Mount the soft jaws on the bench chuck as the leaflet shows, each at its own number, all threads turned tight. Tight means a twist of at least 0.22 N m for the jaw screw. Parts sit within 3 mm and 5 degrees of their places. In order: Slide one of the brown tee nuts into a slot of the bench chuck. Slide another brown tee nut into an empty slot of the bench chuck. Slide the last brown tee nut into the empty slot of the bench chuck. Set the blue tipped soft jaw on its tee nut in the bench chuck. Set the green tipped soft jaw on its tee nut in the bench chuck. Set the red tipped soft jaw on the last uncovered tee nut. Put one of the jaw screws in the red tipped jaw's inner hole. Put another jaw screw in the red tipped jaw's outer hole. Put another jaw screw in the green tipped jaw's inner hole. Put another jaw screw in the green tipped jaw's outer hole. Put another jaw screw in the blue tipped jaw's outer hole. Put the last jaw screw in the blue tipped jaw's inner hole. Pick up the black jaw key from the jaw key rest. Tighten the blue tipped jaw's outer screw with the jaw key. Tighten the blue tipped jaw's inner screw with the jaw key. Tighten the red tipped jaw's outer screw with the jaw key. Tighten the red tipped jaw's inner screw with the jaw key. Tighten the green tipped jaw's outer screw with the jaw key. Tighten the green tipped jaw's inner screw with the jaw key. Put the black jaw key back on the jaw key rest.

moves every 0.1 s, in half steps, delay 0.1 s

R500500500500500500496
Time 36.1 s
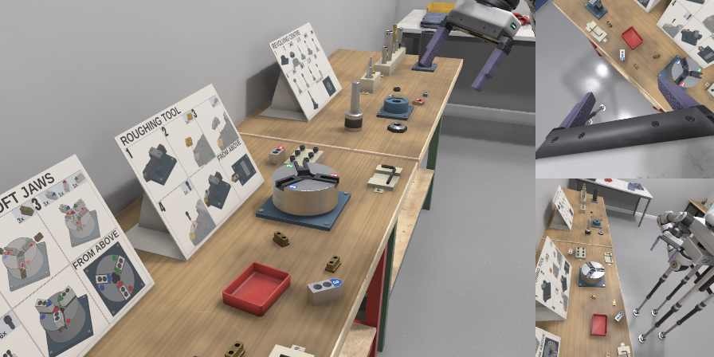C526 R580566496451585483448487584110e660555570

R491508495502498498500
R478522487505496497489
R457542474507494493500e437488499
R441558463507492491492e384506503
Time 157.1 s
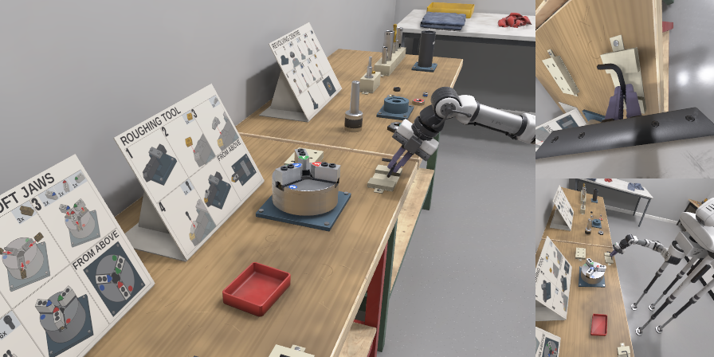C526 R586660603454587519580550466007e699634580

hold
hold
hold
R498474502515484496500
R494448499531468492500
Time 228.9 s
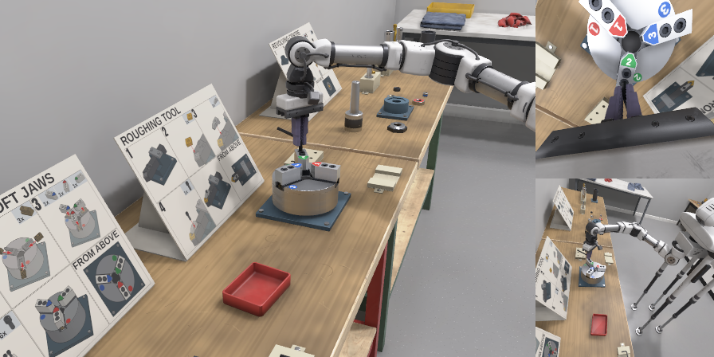C526 R521634585501600498415500448008e610583586

R502502500502538500500
R502502500504572503500
R504504501504588501500
R502504500502592500500
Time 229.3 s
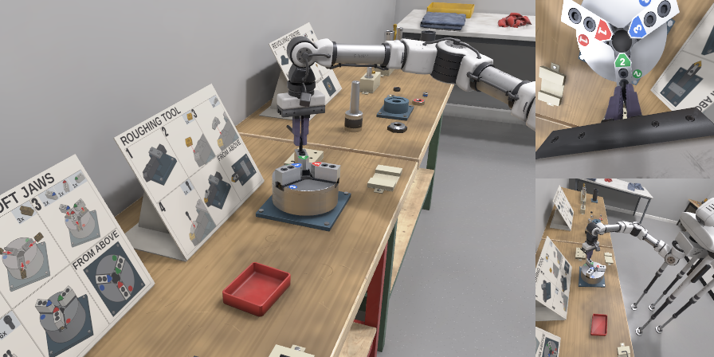C526 R522634585500600500402500480008e611582587

R502504498500594500500
R502504498498588500500
R500504500498556500500
hold
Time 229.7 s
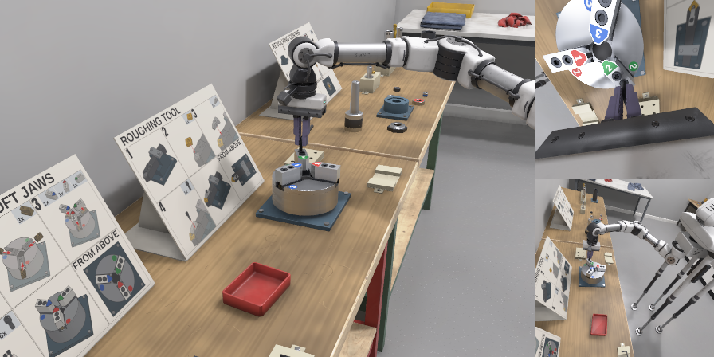C526 R522634584501600500409501542008e612580587

R498504500500506502500
hold
hold
R498502500500490502500
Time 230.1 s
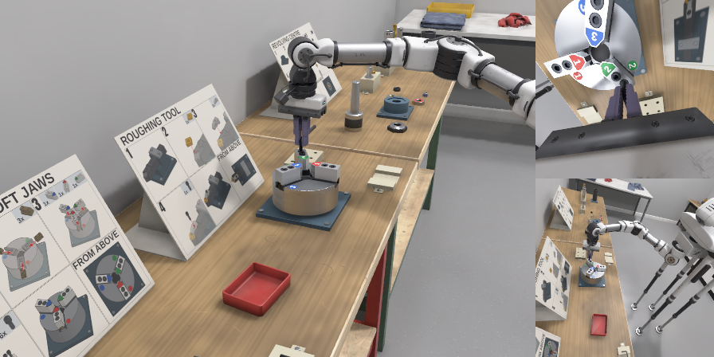C526 R522634584501600500411501545008e612580587

R498502500500478502500
R498500500500482502500
R498496500
R498488500
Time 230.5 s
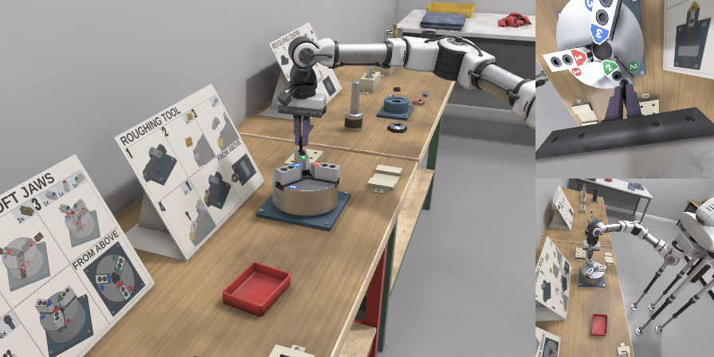C526 R522634584500600500407500536008e612580587

R498480500500498500500
R498480500
R500486500
R502492500
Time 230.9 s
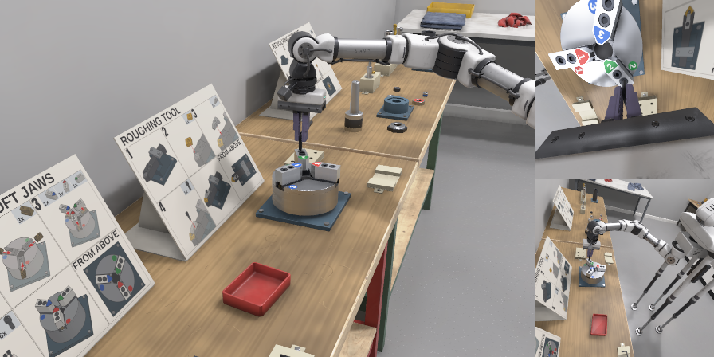C526 R522631584500600500406500535008e612579586

hold
hold
hold
R501500490510536503500
R505498479519574507500
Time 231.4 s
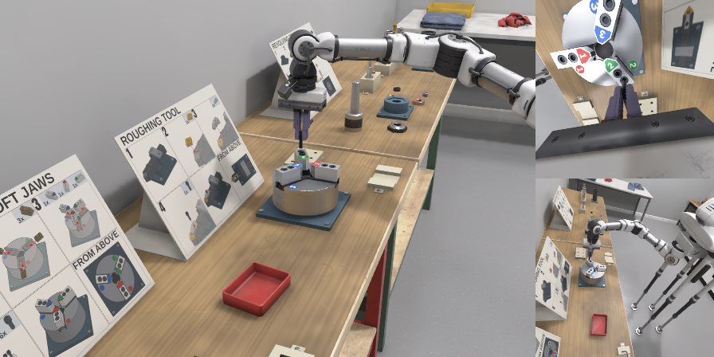C526 R522630584500600500406500535008e612579586

R506498471523588509500e505476497
R506500473519582511500e499480494
R502508484511552508500
R501512494
